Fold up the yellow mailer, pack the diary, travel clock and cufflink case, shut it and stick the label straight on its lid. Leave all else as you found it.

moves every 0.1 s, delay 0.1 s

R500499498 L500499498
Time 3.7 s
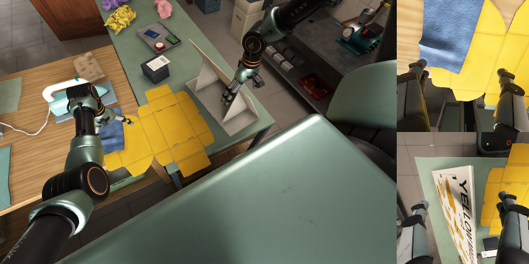C562 R542632365500600500413500450126t500425646i512574647m488574647e577509333 L408664341500600500586500550126t500575645i512426647m488426647e434596266 E470562

E508499
E527498
E556495
E588492
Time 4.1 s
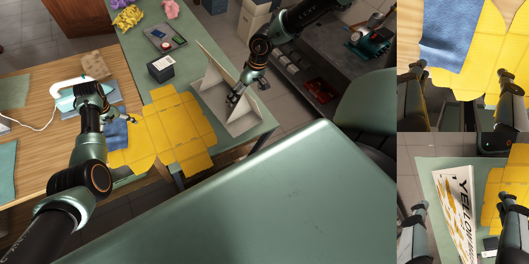C562 R550632362500600500411500455126t500425646i512574647m488574647e583509328 L414665346500600500589500545126t500575645i512426647m488426647e436596270 E473562

E617489
E638488
E652487
E657486
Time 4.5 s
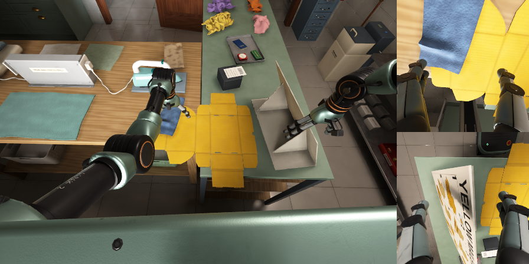C559 R614633311500600500401500513126t500425646i512574647m488574647e622510264 L492665373500600500599500487126t500575645i512426647m488426647e467597298 E507559

E654486
E640487
E618489
E589492
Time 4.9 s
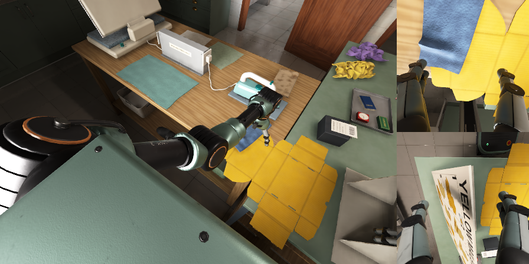C556 R639634227500600500427500569126t500425646i512574647m488574647e618511184 L577667349500600500573500431126t500575645i512426647m488426647e513598303 E543555

E555495
hold
hold
hold
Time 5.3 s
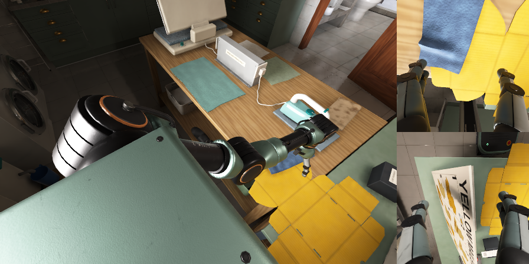C555 R636635201500600500442500581126t500425646i512574647m488574647e607512163 L598667332500600500558500419126t500575645i512426647m488426647e526598299 E554554

hold
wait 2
R498484500 L493490505500499497500t500497500i500503500m500503500
R498469500 L486481511499498494500t500489500i500511500m500511500
R497463500 L479473516499498491500t500488500i500512500m500512500
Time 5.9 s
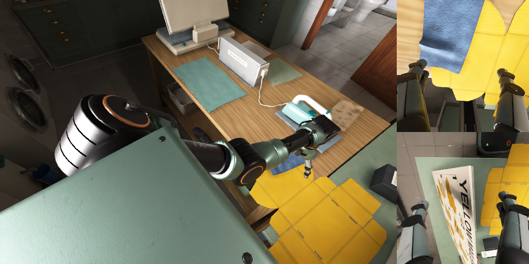C555 R635630200500600500442500581126t500425646i512574647m488574647e603510157 L597664333503600500559498419126t500573646i512428647m488428647e522603297 E554554

R496465499 L476467519499497489500t500489500i500511500m500511500
R497471499 L474464522498497488500t500492500i500511500m500511500
R499480500 L473462524497497488500t500494500i500511500m500511500
R499490501 L473461525497496488500t500495500i500511500m500511500
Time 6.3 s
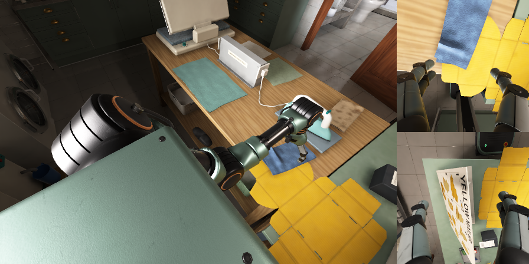C554 R636617201500600501442500581126t500425646i512574647m488574647e599507151 L588650342520598498561486422100t500560646i512443647m488443647e510612302 E554554

L473462525497496487500t500494500i500511500m500511500
L473462524497497487500t500493500i500511500m500511500
L472460524497497487500t500492500i500511500m500511500
L472460524497497487500t500492500i500511500m500511500
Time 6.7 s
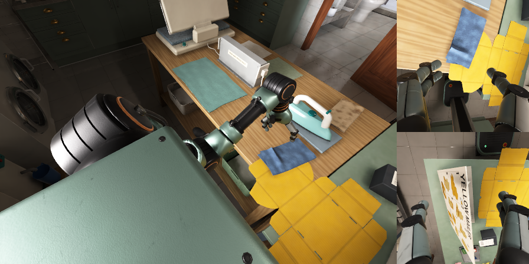C555 R636616200500600500442500581126t500425646i512574647m488574647e599506150 L577633352539592496561471426080t500553646i512456647m488456647e493614315 E554554

L472461524496497487500t500491500i500512500m500512500
L476466521496497489500t500491500i500512500m500512500
L480471517497498490500t500491500i500506500m500506500
L485478512498498492500t500490500i500506500m500506500
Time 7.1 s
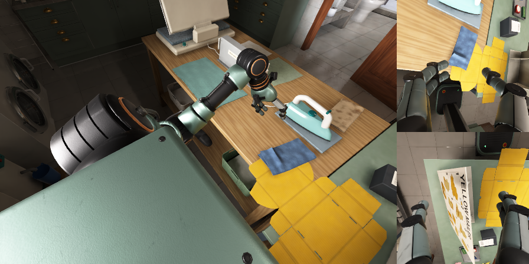C555 R636616200500600500442500581126t500425646i512574647m488574647e599506150 L567617362554584495558458431056t500542646i512469647m488469647e474608332 E554554

L488483509498499494500t500488500i500504500m500504500
L493490505t500492500i500501500m500501500
Lt500492498i500508498m500508498
Lt500496500i500501500m500501500
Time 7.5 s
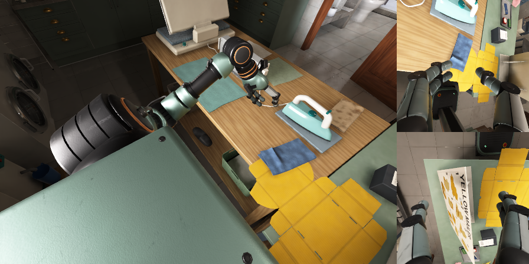C555 R636616200500600500442500581126t500425646i512574647m488574647e599506151 L563611365560579493556452432041t500531646i512473647m488473647e466604336 E554554

Lt500492498i500506499m500506499
R499499499 Lt500499500i500498500m500498500
Li500498500m500498500
R498498498 L497499500t500502501
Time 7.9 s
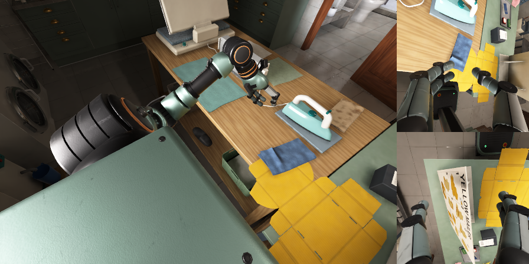C555 R636616200500600500442500581126t500425646i512574647m488574647e599506151 L563611365560579493556452432032t500525645i512476646m488476646e466604336 E554554

L497498500
R498498499
L499499499
hold
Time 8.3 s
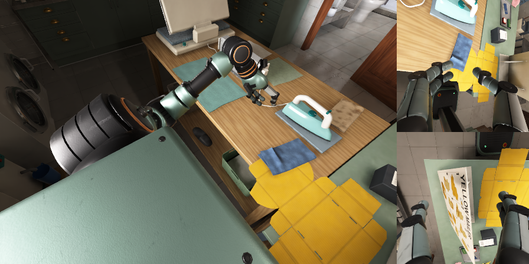C554 R636615200500600500442500581126t500425646i512574647m488574647e599506150 L562611366560580493556452432036t500527646i512474646m488474646e466603337 E554554

R498499499
B500498500
B500494500
B499487500
B498480500
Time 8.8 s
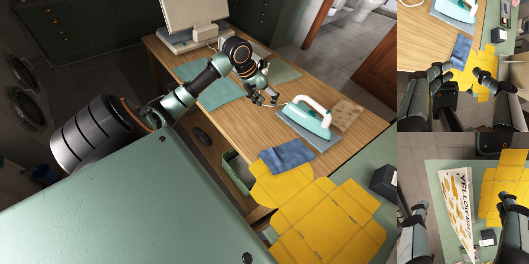C555 R636615200500600500442500581126t500425646i512574647m488574647e600506148 L563611365560579493556452432036t500527646i512474646m488474646e467603335 E554554

B498473500
B498467500
B497461500
B497455500
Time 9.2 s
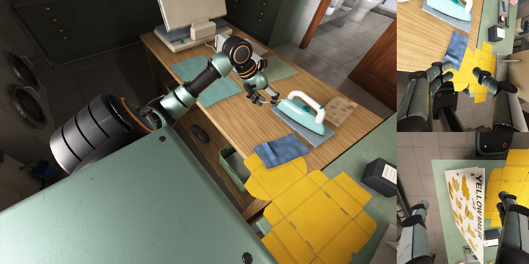C555 R636615200500600500442500581126t500425646i512574647m488574647e599507149 L563611365560579493556452432036t500527646i512474646m488474646e466603336 E554554

B497450501
B496445501
B496442500
B496439500
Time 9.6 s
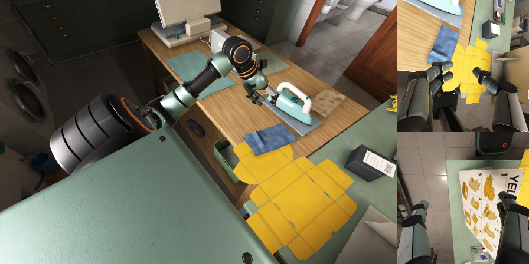C555 R636615200500600500442500581126t500425646i512574647m488574647e601506146 L562611365560579493556452432036t500527646i512474646m488474646e468603333 E554554

B496434500
B495433500
L499499499 B495430500
R499499499 B495428501
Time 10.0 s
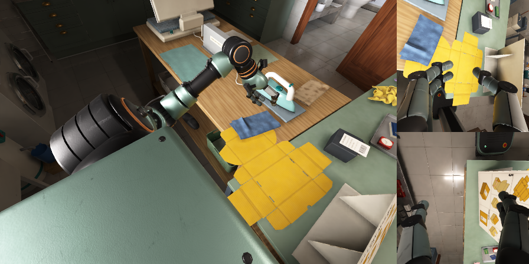C555 R635615200500600500442500581126t500425646i512574647m488574647e601507146 L562611365560579493556452432036t500527646i512474646m488474646e468603333 E554554

B496429501
B495428500
B495428500
B495432500
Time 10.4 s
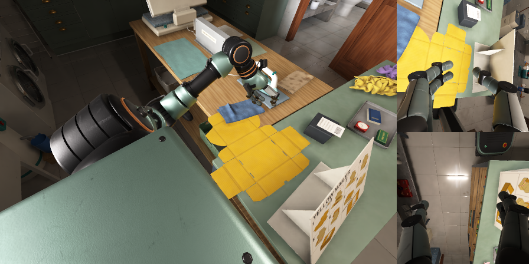C554 R636615200500600500442500581126t500425646i512574647m488574647e601506147 L562611365560580493556452432036t500527646i512474646m488474646e467603334 E554554

B496432500
B496435501
B496438501
B496443500
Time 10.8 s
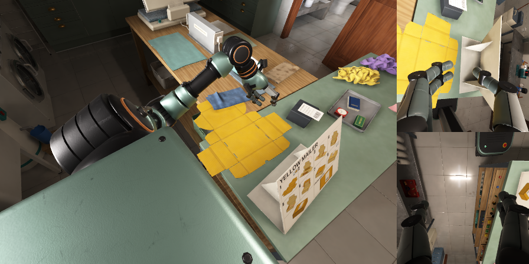C554 R636615200500600500442500581126t500425646i512574647m488574647e600507147 L562611366560580493556452432036t500527646i512474646m488474646e467603334 E554554

B496446500
B496452500
B497456500
B498462500
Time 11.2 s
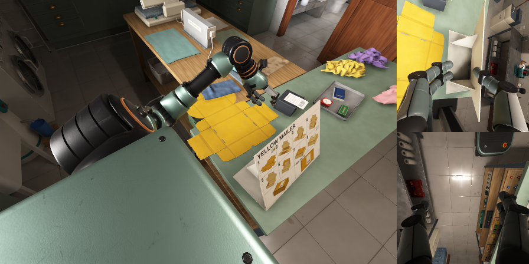C554 R635615200500600500442500581126t500425646i512574647m488574647e600507148 L562611366560580494556452432036t500527646i512474646m488474646e466603335 E554554

B498469501
B498475500
B499481500
B499488500
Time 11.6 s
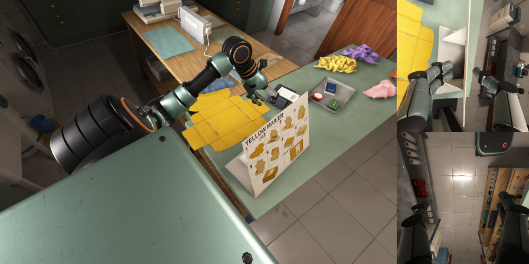C554 R635615201500600500442500581126t500425646i512574647m488574647e599506150 L562611366560580494556452432036t500527646i512474646m488474646e466603337 E554554

hold
hold
hold
hold
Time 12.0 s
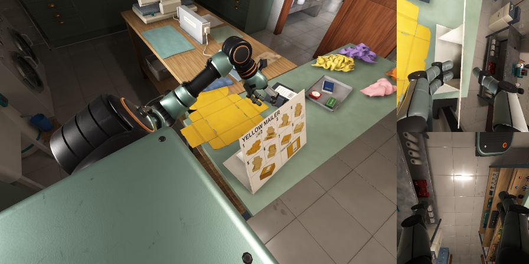C554 R635615200500600500442500581126t500425646i512574647m488574647e599506150 L562611366560580493556452432036t500527646i512474646m488474646e465603337 E554554

hold
hold
hold
R498499499
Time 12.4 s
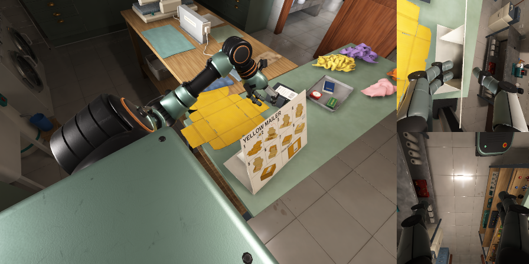C554 R636615200500600500442500581126t500425646i512574647m488574647e599507150 L562611365560580493556452432036t500527646i512474646m488474646e466603337 E554554

R497499502501501501500
R495500504503502501500
R494502505505503502500
R493502506507505503500
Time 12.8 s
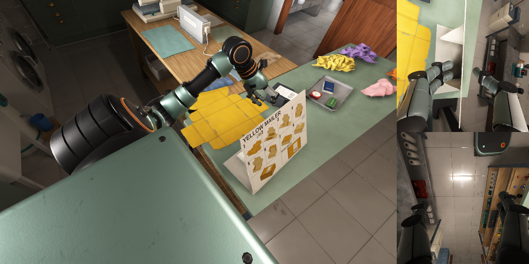C555 R635616201498600503444496583126t500425646i512574647m488574647e599508148 L562611365560579493556452432036t500527646i512474646m488474646e466603336 E554554

R492502508508506504500
R490503510509507505500
R489503513510508506500
R489501516512509507500
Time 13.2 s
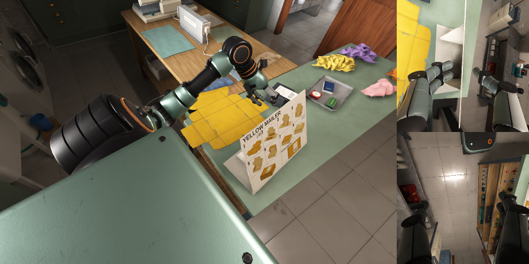C554 R631617206493598516453482586126t500425646i512574647m488574647e599512144 L562611365560580493556452432036t500527646i512474646m488474646e466603337 E554554

R490500517514511507500
R490499519515513508500
R490497520516514509500
R492495521518514509500
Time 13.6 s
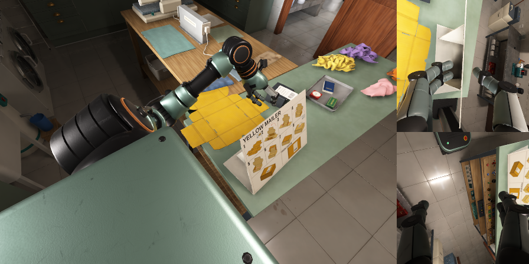C555 R627617215486591538472459587126t500425646i512574647m488574647e598519138 L562611365560579493556452432036t500527646i512474646m488474646e466603337 E554554

R494493522519516510500
R496491522519517511500
R498489522520519513500
R501487521520520514500
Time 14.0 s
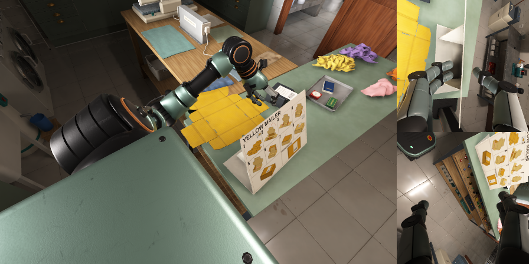C554 R625614226486574566501434575126t500425646i512574647m488574647e595532130 L562611365560580493556452432036t500527646i512474646m488474646e466603337 E554554

R505485519520521514500
R508485516521522515500e489535485
R511485513521523517500e487537486
R514486509520524519500e485539488
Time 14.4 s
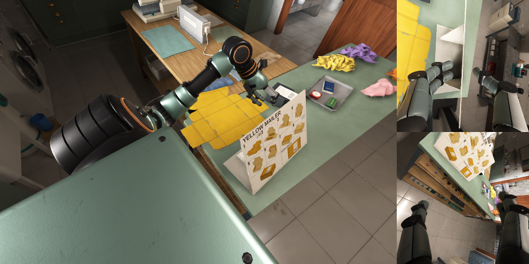C554 R629608235497548588539420545126t500425646i512574647m488574647e590546123 L562611365560579493556452432036t500527646i512474646m488474646e466603337 E554554

R515488506520523519500e483541490
R517491502520523521500
R517495499519523523500
R517500496519524525500
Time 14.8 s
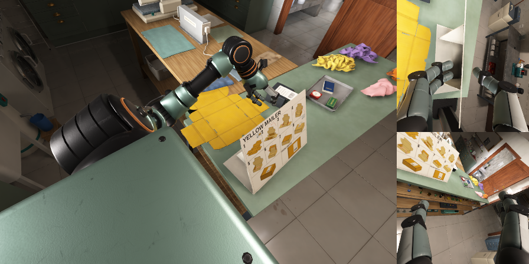C554 R638603238519523595572431502126t500425646i512574647m488574647e583564120 L562611366560580493556452432036t500527646i512474646m488474646e466603337 E554554

R516505493518523525500
R515510492517521525500
R514516492515520526500
R513523492512520525500
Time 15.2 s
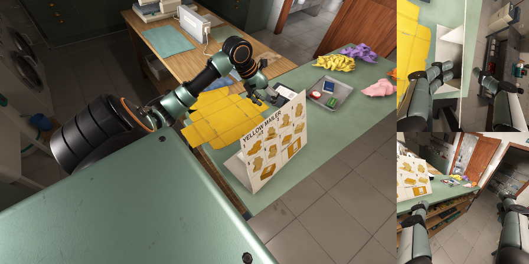C554 R646606235544510589586468461126t500425646i512574647m488574647e573582122 L562611366560580493556452432036t500527646i512474646m488474646e466603337 E554554

R511529493507519523500
R508536495502517521500
R504543499496513519500
R499545503491508516500
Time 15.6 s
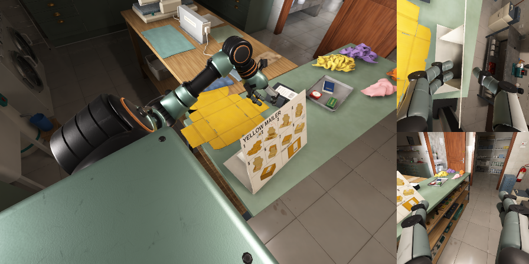C554 R651621233562522575577501436126t500425646i512574647m488574647e563600130 L562611366560580493556452432036t500527646i512474646m488474646e466603337 E554554

R494545506487504514500
R489542509485499513500
R484540512485495512500
R480536514485492511500
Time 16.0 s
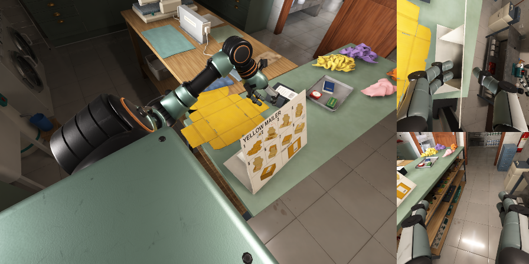C554 R648641236557548567575504434126t500425646i512574647m488574647e557612143 L562611366560580493556452432036t500527646i512474646m488474646e466603337 E554554

R477530517485489509500
R475526518486486508500
R474522519486483507500
R475518520487481506500
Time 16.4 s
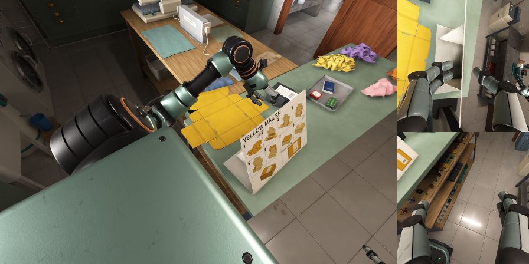C555 R638655244538569562585501448126t500425646i512574647m488574647e555620157 L562611365560580493556452432036t500527646i512474646m488474646e466603337 E554554

R477513520487481504500
R480509518487480503500
R483506517488479501500
R487503515488479499500
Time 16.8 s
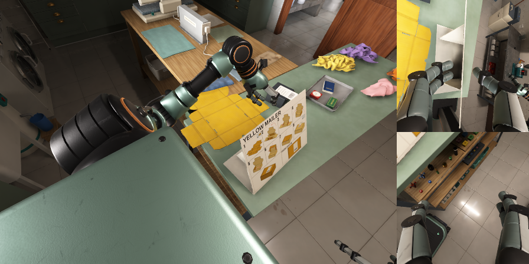C555 R628661252516582555597498476126t500425646i512574647m488574647e556623173 L562611365560580493556452432036t500527646i512474646m488474646e466603336 E554554

R491500512487479498500
R494497510487479498500
R496495509487481497500
R499493507487482497500
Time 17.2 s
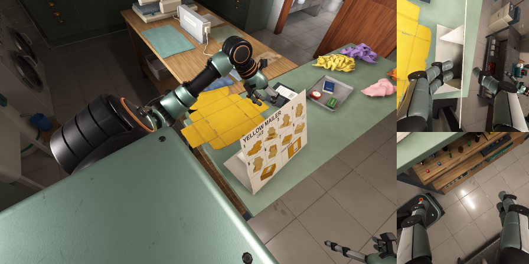C555 R624662257503591542599493508126t500425646i512574647m488574647e559623189 L562611365560579493556452432036t500527646i512474646m488474646e466603336 E554554

R500491504488484497500
R501490503489486498500
R501489502490487498500
R501489501491488498500
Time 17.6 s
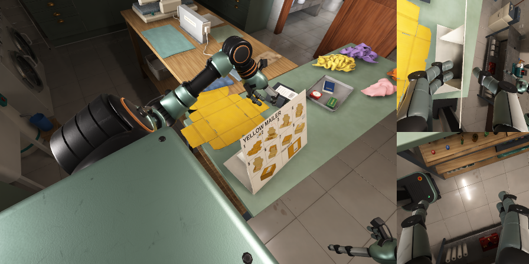C555 R624658259498597525594493533126t500425646i512574647m488574647e562620200 L562611365560579493556452432036t500527646i512474646m488474646e466603336 E554554

R501489501492490499500
R501490501493492500500
R501491500494493500500
R500492500495494499500
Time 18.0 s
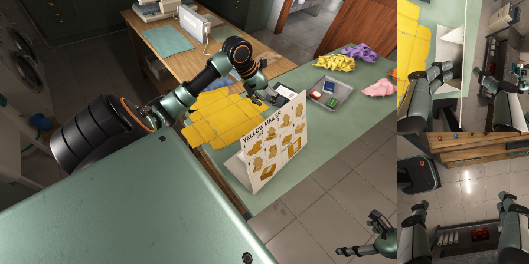C555 R624654260497599514588497547126t500425646i512574647m488574647e564618207 L562611365560579493556452432036t500527646i512474646m488474646e466603336 E554554

R500494500496496499500
R499495499498497500500
R499496499499498500500
hold
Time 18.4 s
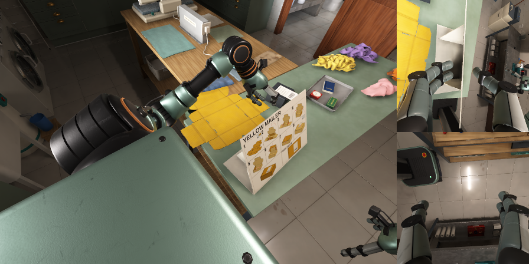C555 R624652260497600509585499552126t500425646i512574647m488574647e565617210 L562611365560579493556452432036t500527646i512474646m488474646e466603336 E554554

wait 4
R500500498
hold
hold
R500499499
hold
L500500498
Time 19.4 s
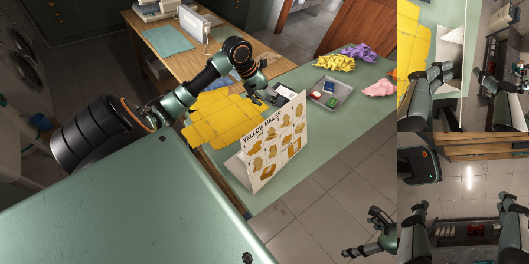C555 R625652260497600508585499552126t500425646i512574647m488574647e565616210 L562611365560579493556452432036t500527646i512474646m488474646e466603336 E554554

L509511497
L522524495
L529531494
L530532493
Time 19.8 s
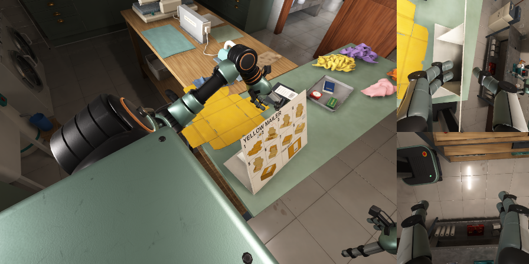C555 R625652260497600508585499552126t500425646i512574647m488574647e565616210 L570620364560579493556452432036t500527646i512474646m488474646e475609329 E554554

L524528494501501500500
L516520496
L507510498
L501503499
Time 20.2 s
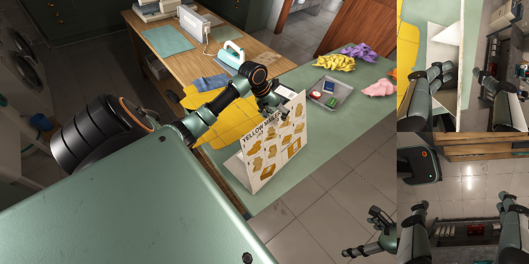C555 R624652260497600508585499552126t500425646i512574647m488574647e564616210 L578629363560580493555452431036t500527646i512474646m488474646e483612323 E554554

hold
Lt500497500i500502500m500502500
Lt500495500i500504500m500504500
Lt500495500
Lt500495500i500504500m500504500
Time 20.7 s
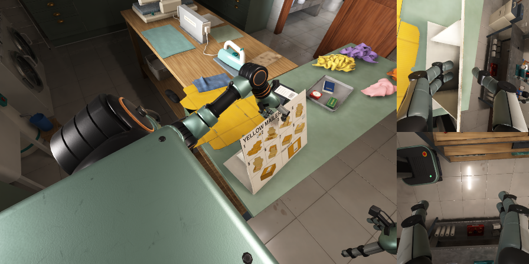C555 R625652260497600508585499552126t500425646i512574647m488574647e565616210 L578630363560580493555452431031t500524646i512476646m488476646e483612323 E554554

Lt500495500i500504500m500504500
Lt500495500i500504500m500504500
Lt500495500i500504500m500504500
Lt500495500i500504500m500504500
